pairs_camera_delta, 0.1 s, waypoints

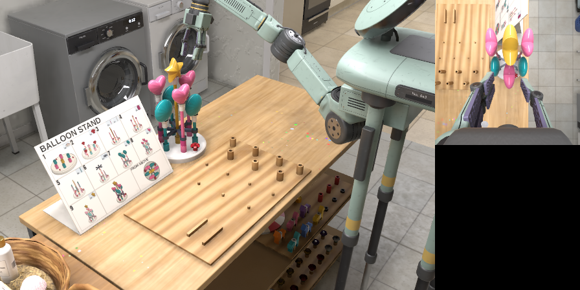R -96 -330 1814, -21 94 28, -79 -33 52, 52. Base. Camera 1068, -1 -84 -54

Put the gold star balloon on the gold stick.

position x=+52 y=-12 z=+46 rotation rx=+0.4 ry=+0.3 rz=-0.4 | base forward=+0 left=+0 turn_left=+0.0
